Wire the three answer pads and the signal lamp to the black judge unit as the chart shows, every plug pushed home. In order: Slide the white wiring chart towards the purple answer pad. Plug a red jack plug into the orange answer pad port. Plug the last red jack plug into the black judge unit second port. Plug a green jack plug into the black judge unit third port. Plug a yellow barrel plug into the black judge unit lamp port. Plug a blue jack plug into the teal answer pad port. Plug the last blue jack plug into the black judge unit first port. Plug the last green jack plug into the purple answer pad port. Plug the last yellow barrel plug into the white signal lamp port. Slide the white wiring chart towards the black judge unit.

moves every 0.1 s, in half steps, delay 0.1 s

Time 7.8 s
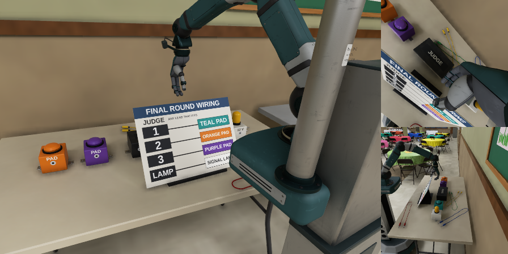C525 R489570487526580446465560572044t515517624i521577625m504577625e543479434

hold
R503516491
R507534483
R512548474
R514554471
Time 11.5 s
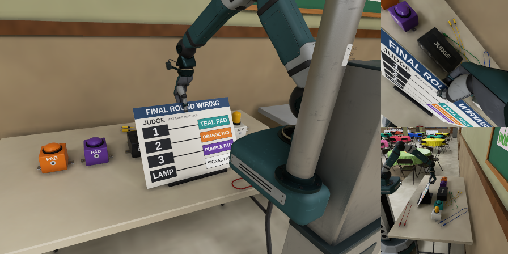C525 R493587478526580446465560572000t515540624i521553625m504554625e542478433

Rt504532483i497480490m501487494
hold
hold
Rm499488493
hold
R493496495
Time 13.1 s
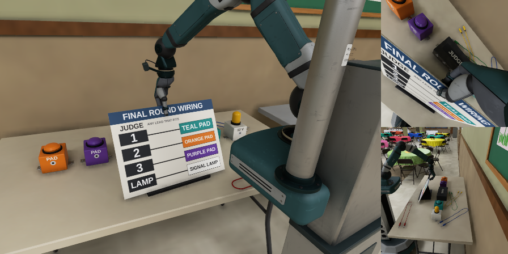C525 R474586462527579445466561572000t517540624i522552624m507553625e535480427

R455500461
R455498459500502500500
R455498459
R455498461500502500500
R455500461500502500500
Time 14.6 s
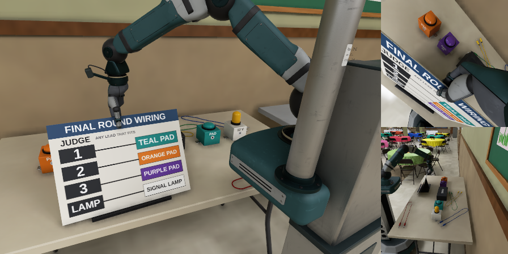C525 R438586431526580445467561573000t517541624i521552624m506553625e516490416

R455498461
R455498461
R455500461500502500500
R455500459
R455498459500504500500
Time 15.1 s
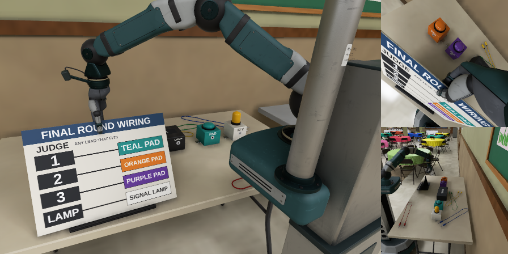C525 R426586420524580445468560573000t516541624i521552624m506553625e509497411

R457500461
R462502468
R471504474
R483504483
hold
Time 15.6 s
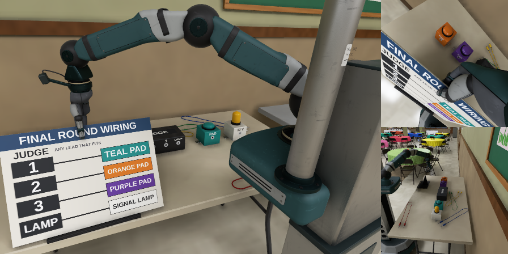C525 R416586412524580445469560574000t516541624i521552624m506553625e502506408

hold
R500498502
hold
Rt503517493i499490496m499494497
Rt501500500i500499500m500499500
Rt500498500i500502500m500502500
Rt500496500i500504500m501504500
Rt500490500i500511500m501510500
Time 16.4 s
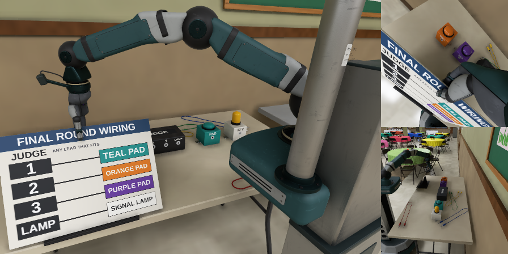C525 R416587411523580445469560574001t516538624i521554625m506554625e502507407

Rt499478500i500521499m500525500
Ri500521500m499520500
Ri500513501m498513500
Ri500505501m498503500
R500500500m499500500
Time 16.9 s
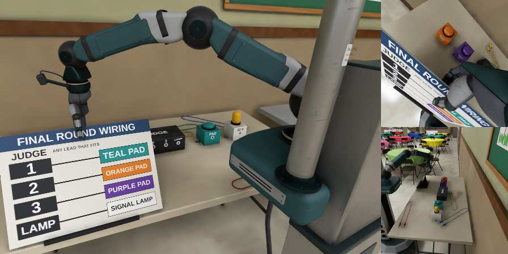C525 R416587411523580445469560574045t515517624i521577625m505578625e502507407

hold
hold
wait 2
R499490504
R494474513
R490456526
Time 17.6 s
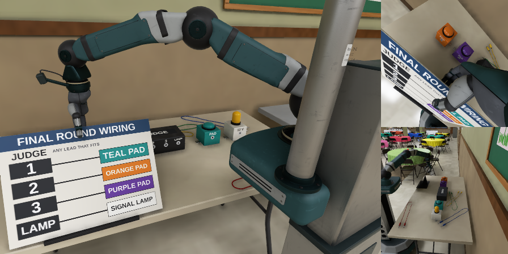C525 R416585412523580445469560574047t515516624i521578626m504578625e502507407

R487440535500502500500
R487434535
R487440533
R492458524
R496480511
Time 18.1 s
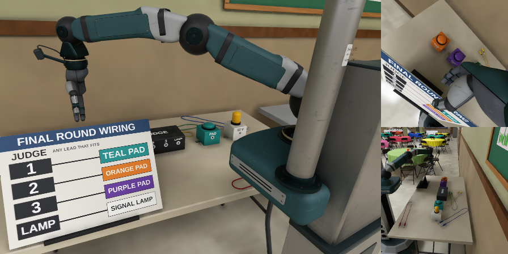C525 R412571420523580444470560574047t515516624i521578626m504578625e500511411

hold
hold
hold
Ri500501500m500499500
Rt500494501i499508501m500491497
Rt500484502i497518501m501474480
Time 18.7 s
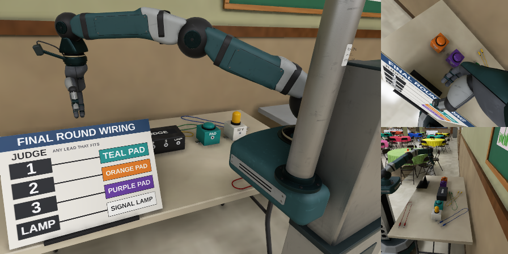C525 R412569421523580444470560574047t515515624i521578626m504577625e500513412

Rt500478500i495523499m501468460
Rt500479498i495518497m501479460
Ri498510497m500492472
Ri499504498m501499488
Rm501499494
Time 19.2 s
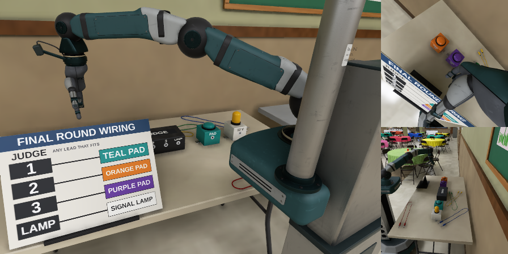C525 R412569421523580444470560574070t515489623i516604624m505544579e500513412

hold
hold
hold
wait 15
R525504514500498500500t500512501i500488502
R552510530500494502500t500516500i500481496
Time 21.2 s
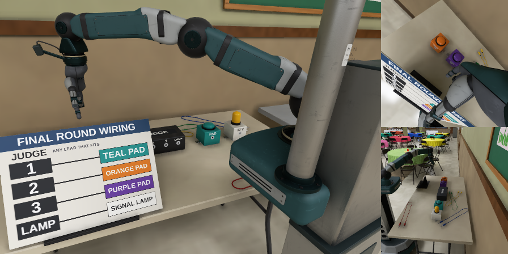C525 R412570421523580444470560574071t515488623i516605623m506543575e500513412

R578512544500492502500t500515498i500482494
R592514552500490502500t500511492i501484483
R596518555500490502500t500512485i500489487
R600520554500492502500t501510486i501490492
R602520554500492500500t501511490i501491498
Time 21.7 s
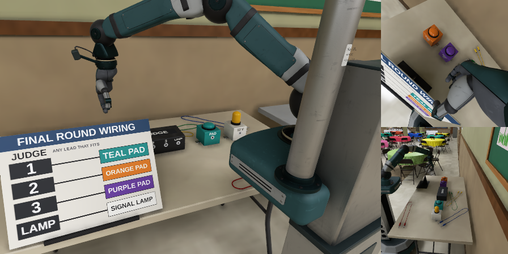C525 R434574433526581447463559572032t516513613i516576609m506543575e514492415

R600520554500492500500t501511496i501495500
R598520555500494500500t501509498i501495499
R599518557500494500500t500504499i500498499
R599518557502496502500t500503498i501492497m500500498
R598520555502496502500t499500500i500497500m500500499
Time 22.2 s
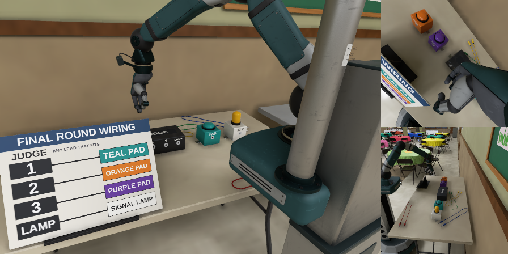C525 R460579447528581449459558570016t517525606i517568607m506543575e529480419

R600520554t500502500
R600518554m500500501
R599518557502500500500t501507498i501493498m500500499
R601520556t501502500i500500501m500500501
R600520554502502502500i500502501
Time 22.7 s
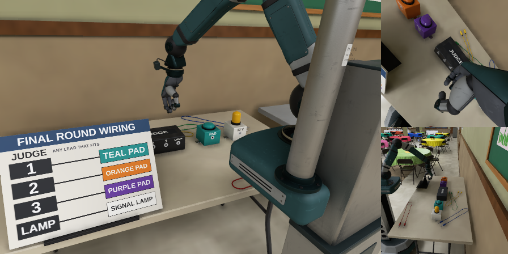C525 R485584461528582451457557571008t517530605i518562606m506543573e542474422

R600520554502502502500t500498501
R601522556504504501500
R601522556507504503500
R601524556509504505500
R600524554511504504500
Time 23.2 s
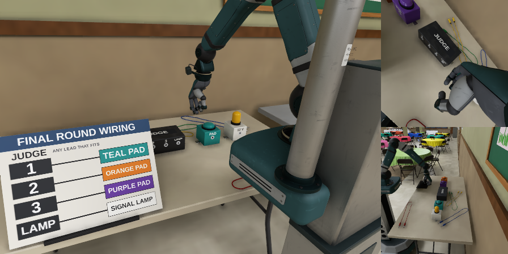C525 R511590475524585453459553574011t517528606i518566608m506543574e552471426

R600526554513504504500
R602528554517504503500
R602528554519504503500
R602528552521504503500
R602530554522502500500
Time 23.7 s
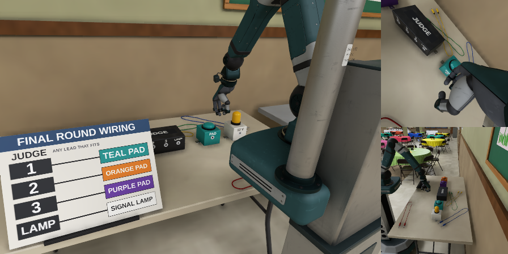C525 R536597488520591464460541582011t517528606i518566608m506543575e561471430

R602532554524502498500
R604532554524502496500
R604530552525502494500
R602532552525502492500
R602532552525502490500
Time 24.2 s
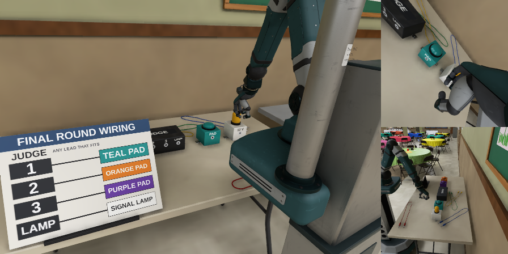C525 R561605502521596482463525590011t517528606i518566608m506543575e570473437

R602532554522500488500
R602532554522500486500
R602534552522500484500
R600534552524498484500
R600532552521498482500
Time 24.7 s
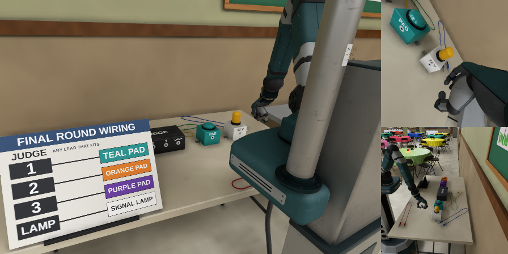C525 R587613515532595500465511593011t517528606i518566608m506543575e579480448

R598532553521498480500
R591532548519498481500
R582530543517498481500
R571524537513498484500
R556518531510498486500
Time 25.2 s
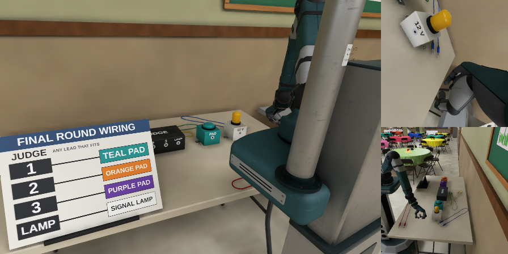C525 R610621528546587515465502594011t517528606i518566608m506543575e590491458

R534510519507498491500
hold
hold
R500500500
B500500499
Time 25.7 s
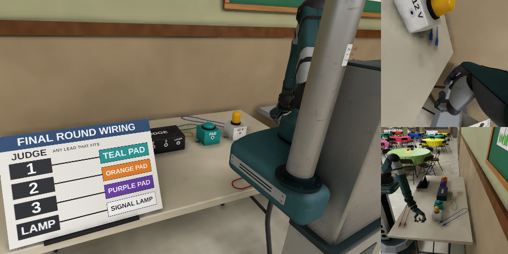C525 R616623531551584519464501593011t517528606i518566608m506543575e593495461

B500500493
B500500481
B500500466
R502500500 B500500452
R502500500 B500500440
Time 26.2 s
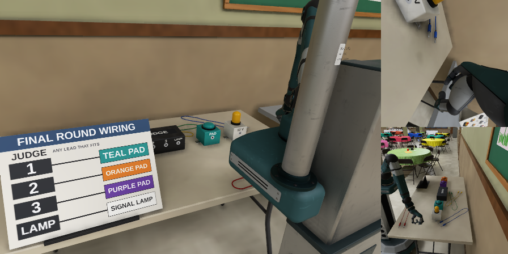C525 R626623529552584515470501595011t517528606i518566608m506543575e597495461

R502500500 B500500432
B500500426
B500500422
B500500422
B500500425
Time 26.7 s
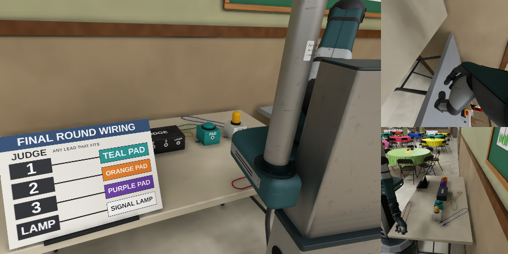C525 R662623513554584501496501600011t517528606i518566608m506543575e616495455

B500500430
B500500438
B500500449
B500500461
R500500500 B500500475
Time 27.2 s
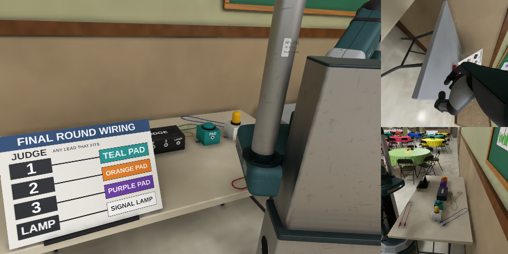C525 R689623492553584489518501598011t517528606i518566608m506543575e632495445

R498500501
B493500498
B480500501
B465500501
B452500501
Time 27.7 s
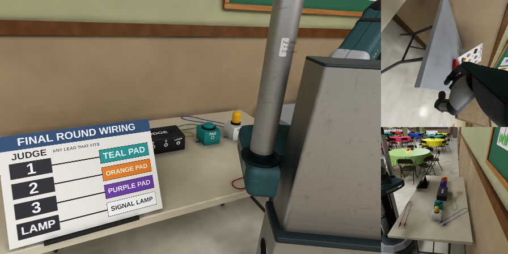C525 R692623485553584488521501598011t517528606i518566608m506543575e635495440

R499498499 B443500501
B438500501
B437500501
B439500500
B446500500
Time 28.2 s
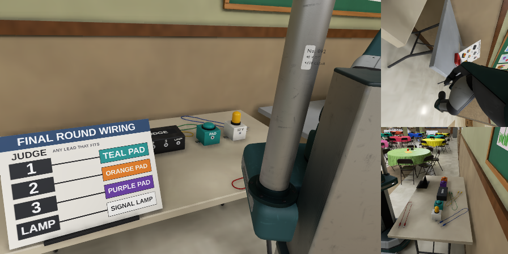C525 R689623454553584488521501598011t517528606i518566608m506543575e632495411

B455500500
B468500500
B483500500
B495500505
B500500516
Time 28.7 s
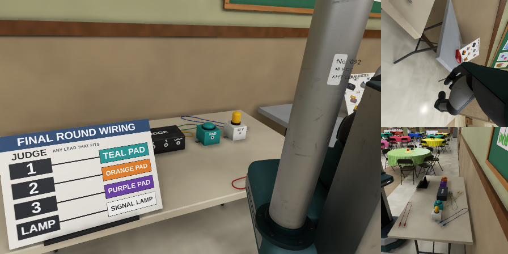C525 R687623437553584488521501598011t517528606i518566608m506543575e631495391

B501500532
R499498499 B500500548
R497500500 B500500560
R497500502 B500500569
R498500501 B500500574
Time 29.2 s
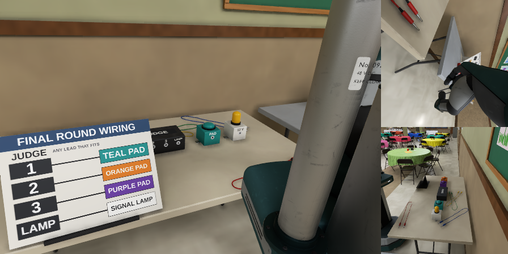C525 R670623453554584496506501600011t517528606i518566608m506543575e622495397

B500500575
B500500571
B500500564
B500500553
B500500540
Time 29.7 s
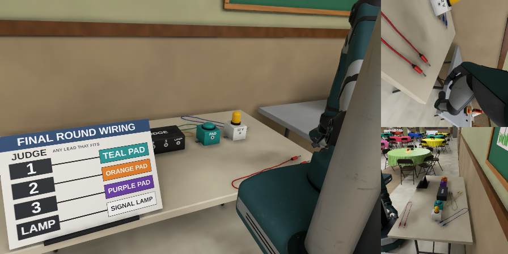C525 R636623471553584510480501598011t517528606i518566608m506543575e604495406

R502500499 B500500524
hold
R502500499
hold
R500500500
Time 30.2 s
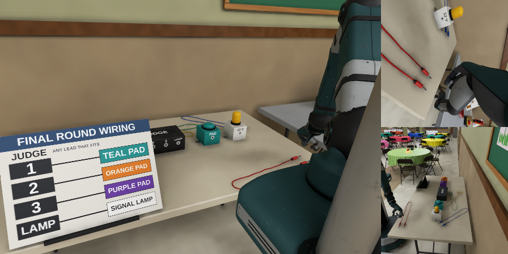C525 R628623474552584513475501597011t517528606i518566608m506543575e598495407

hold
hold
R499522502
R495546505
R494556508
R496550507
